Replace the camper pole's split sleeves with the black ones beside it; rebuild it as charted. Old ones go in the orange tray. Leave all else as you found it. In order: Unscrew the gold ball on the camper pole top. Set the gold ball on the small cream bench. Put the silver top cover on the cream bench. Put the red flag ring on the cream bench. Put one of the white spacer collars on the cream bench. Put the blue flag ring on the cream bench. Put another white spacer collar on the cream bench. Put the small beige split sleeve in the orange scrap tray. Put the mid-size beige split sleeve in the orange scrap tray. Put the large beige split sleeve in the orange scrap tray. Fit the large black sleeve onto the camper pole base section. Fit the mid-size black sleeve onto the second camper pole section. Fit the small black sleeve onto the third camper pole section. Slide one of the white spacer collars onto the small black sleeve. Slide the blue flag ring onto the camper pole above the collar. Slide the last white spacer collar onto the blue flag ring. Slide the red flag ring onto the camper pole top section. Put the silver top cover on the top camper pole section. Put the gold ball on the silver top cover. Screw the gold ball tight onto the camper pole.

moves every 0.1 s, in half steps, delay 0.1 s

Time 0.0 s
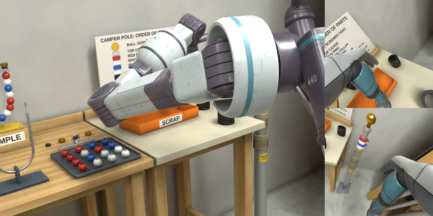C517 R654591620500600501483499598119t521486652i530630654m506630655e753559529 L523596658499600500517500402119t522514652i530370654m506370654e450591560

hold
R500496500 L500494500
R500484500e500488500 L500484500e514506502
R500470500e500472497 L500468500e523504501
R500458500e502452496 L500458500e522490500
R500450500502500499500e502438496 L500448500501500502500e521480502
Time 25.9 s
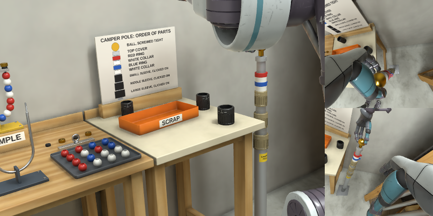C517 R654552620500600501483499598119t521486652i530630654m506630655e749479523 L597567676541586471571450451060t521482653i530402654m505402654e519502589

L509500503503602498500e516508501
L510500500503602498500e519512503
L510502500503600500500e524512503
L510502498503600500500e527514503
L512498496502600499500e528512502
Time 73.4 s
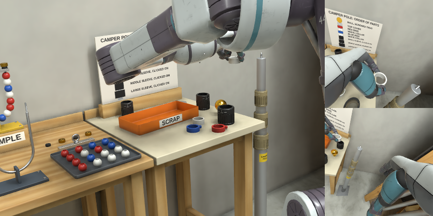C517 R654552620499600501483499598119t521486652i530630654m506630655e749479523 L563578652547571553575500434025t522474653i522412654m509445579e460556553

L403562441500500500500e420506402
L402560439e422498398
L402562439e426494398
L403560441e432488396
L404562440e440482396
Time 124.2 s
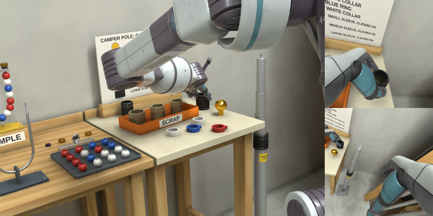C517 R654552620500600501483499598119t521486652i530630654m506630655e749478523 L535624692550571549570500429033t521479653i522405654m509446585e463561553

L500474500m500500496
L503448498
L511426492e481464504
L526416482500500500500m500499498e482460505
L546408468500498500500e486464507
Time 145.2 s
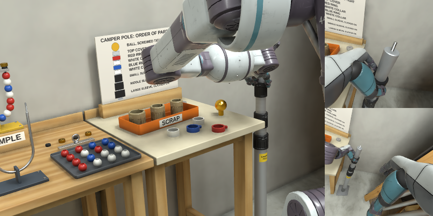C517 R654552620500600501483499598119t521486652i530630654m506630655e749479523 L597611673547571553575500434029t522476653i522408655m509444579e493564570

L499534498
L499524498
L499522498
L500520500
L500526500
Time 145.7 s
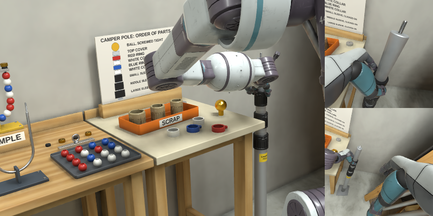C517 R654552620500600501483499598119t521486652i530630654m506630655e749478523 L597620674547570553575500434029t522476653i523408655m509444579e494568568

L498532501
L498532501
hold
hold
L500526503
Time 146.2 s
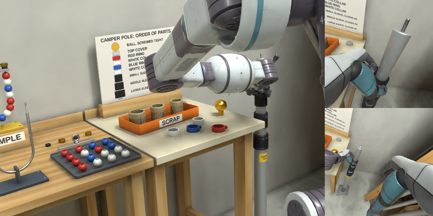C517 R654552619500600501483499598119t521486652i530630654m506630655e749478523 L597621673547569554575501433029t526476653i524408655m509444579e494569567

L501518504e503496505
L501508504
L501498504
L500492503
L500492503
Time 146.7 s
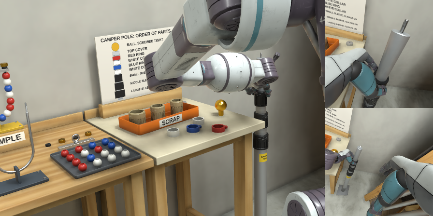C517 R654552620500600501483499598119t521486652i530630654m506630655e749479523 L597620673547570553575500434029t524476653i523408655m509444579e494568568

hold
L500494500
hold
hold
L499500498t503477495i503524495
L499504498t501492499i501508499
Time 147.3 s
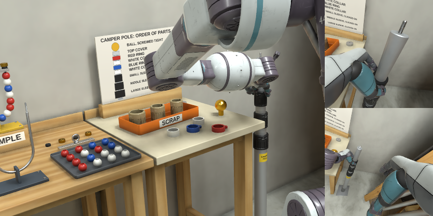C517 R654552620500600501483499598119t521486652i530630654m506630655e749479523 L597620674547571553575500434029t521476653i522408655m509444579e494568568

Lt500501500i500499500
hold
Li500499500
Lt501500500
L500504500t500502500i500498500
L498502497t500507500i500493500m500501504
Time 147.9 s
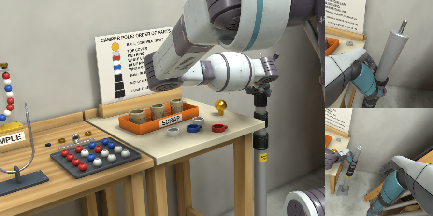C517 R654552620500600501483499598119t521486652i530630654m506630655e749478523 L597620674547570553575500434033t522479653i521406655m509444579e494568568

L486492483t500511500i500490500m500501508
L469480466t500508500i500493500m500502509e458488488
L453470450t500503500m500500508e436482481
L442464441t500497500i500502500m500500507e425484472
L427474434t500495500e415488459
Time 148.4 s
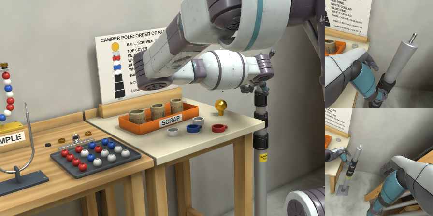C517 R654552620500600501483499598119t521486652i530630654m506630655e749479523 L589615665547570554575500434046t521488653i521397655m509446590e486566565

L414484436t501489500i501508500m499500500e407486447
L401498435t500499500i500502500m500500501e402486436
L393506433e398484427
L389508431e398482417
L388506430e401478410
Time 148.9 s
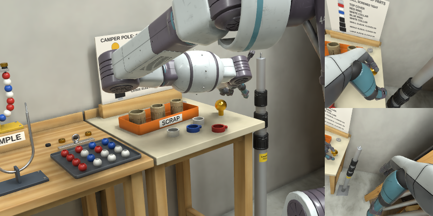C517 R654552620499600501483499598119t521486652i530630654m506630655e749479523 L564613647547570554575500434039t522483653i522401655m509446593e460562550

L386506431e408472406
L387508432e411466401
L388506434e418462396
L389510431e426458393
L389508431e432454389
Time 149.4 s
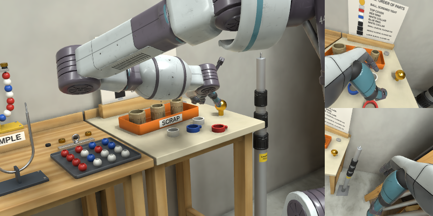C517 R654552620499600501483499598119t521486652i530630654m506630655e749479523 L533614628547570553575500434041t522484653i522400655m509446593e436554523

L388506434500500500500e438448387
L387506432e446444387
L388506434e454440388
L397506435
L404504443
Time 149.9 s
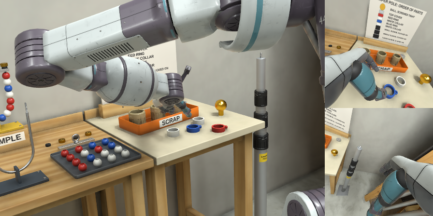C517 R654552620499600501483499598119t521486652i530630654m506630655e749479523 L503616609547570554575500434041t522484653i522400655m509446593e420540492

L428506455
L451504471
L475502488
L492502496
L500500500
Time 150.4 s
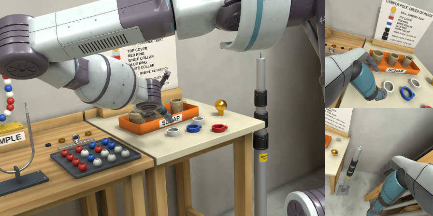C517 R654552620500600501483499598119t521486652i530630654m506630655e749479523 L488617600547570553575500434041t522484653i522400655m509446593e416530474

hold
L501502502
L510518510
L516536520
L522546528
L527548532e514540551
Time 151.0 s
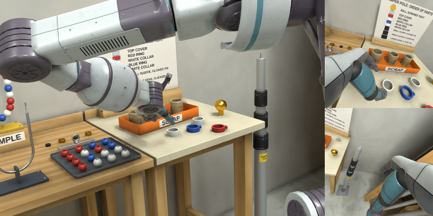C517 R654552620500600501483499598119t521486652i530630654m506630655e749478523 L490621602547571553575500434041t522484653i522400655m509446593e417534478

L528546529e515538550
L525540529t500499500i500502500e515536543
L522534524t500495500i500505500
L518530519t500492500i500508500
L509516513t500489500i501510500
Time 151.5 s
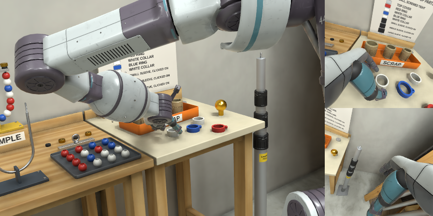C517 R654552620500600501483499598119t521486652i530630654m506630655e749479523 L497633610547570553575500434038t522483653i522402655m509446593e421544490

Lt500489500i501505500
L500500500i501506500
Lt500501499i500504499m500500499
Lt500496499i501512498m500500497
Lt501489497i502517496m500501496
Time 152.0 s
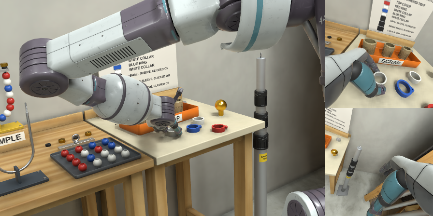C517 R654552620500600501483499598119t521486652i530630654m506630655e749479523 L498635612547570553575500434026t522474653i522410655m509446593e422546492

Lt501484497m500501496
Lt501482497i502515497m500500496
Lm500500496
Lm500500496
L500496500i502516497m500500496
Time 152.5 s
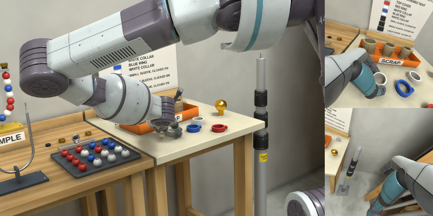C517 R654552620500600501483499598119t521486652i530630654m506630655e749479523 L498635612547571553575500434024t521474653i522413654m509446587e422546492

L500476500
L504452502t502484497m500500496
L520432511e496474508
L538424523e501480526
L562426540m500499498e511496551
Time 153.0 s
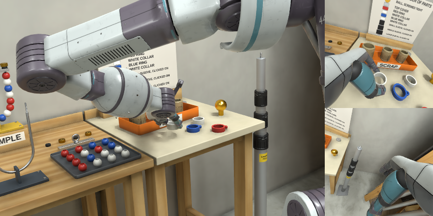C517 R654552620500600501483499598119t521486652i530630654m506630655e749479523 L500625613547570554575500434024t521474653i522412655m509446581e421542491

L585434553e522512577
L596434560e532516592
L597434559m500498499e539516597
L597434559e545512600
L596436557e551510601
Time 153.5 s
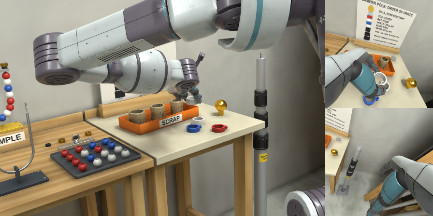C517 R654552620500600501483499598119t521486652i530630654m506630655e749478523 L521606627547570553575500434025t522474653i522412655m509445579e427544512

L596432560e556504602
L596436557e561500601
L597436559e567494600
L596434560e572490596
L594434559e576486591
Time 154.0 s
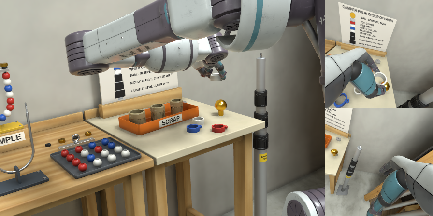C517 R654552620500600501483500598119t521486652i530630654m506630655e749478523 L548588643547571553575500434026t522474653i522412655m509444578e443545540

L595436556e581484588
L596434557500500500500e583480584
L596438557e586476579
L593444557e588476570
L589454555e587480562
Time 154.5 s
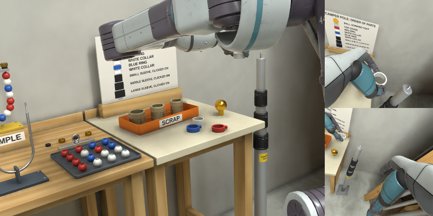C517 R654552620500600500483500598119t521486652i530630654m506630655e749478523 L574571659547571553575500434026t522474653i522412655m509444578e465540564

L584476551e585490553
L576496547e579498543
L556520534e557510526
L534538520e537520511
L513546508e516526499
